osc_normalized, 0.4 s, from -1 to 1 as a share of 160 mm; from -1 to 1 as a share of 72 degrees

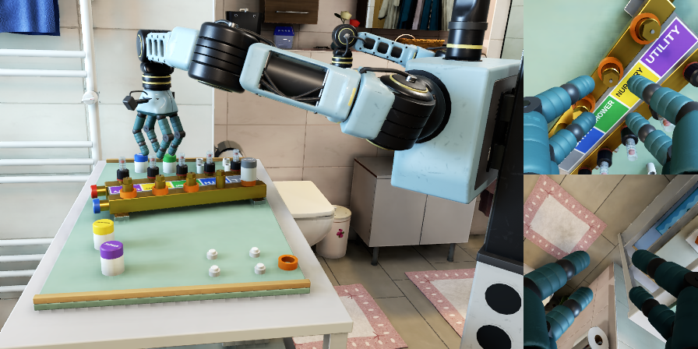R 473 -309 188, 0 0 -100, -1 100 0, 34, tips 18 -25 131, 19 25 131, -19 25 131, -19 -24 131. L 587 277 160, 0 0 -100, 99 14 0, 26, tips 19 21 131, 19 -21 131, -19 -21 131, -19 22 131. Base. Camera -203 913 432, 59 -75 -31, -78 -62 4

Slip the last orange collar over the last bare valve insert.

[-0.002, 0.004, 0.002, 0.000, 0.000, 0.000, 0.40, 0.000, 0.000, 0.000, 0.000, 0.000, 0.000, 0.000, 0.000, 0.000, 0.000, 0.000, 0.000, -0.001, 0.004, 0.000, 0.000, 0.000, 0.000, 0.54, 0.000, 0.000, 0.000, 0.000, 0.000, 0.000, 0.000, 0.000, 0.000, 0.000, 0.000, 0.000, 0.041, -0.114, 0.050]
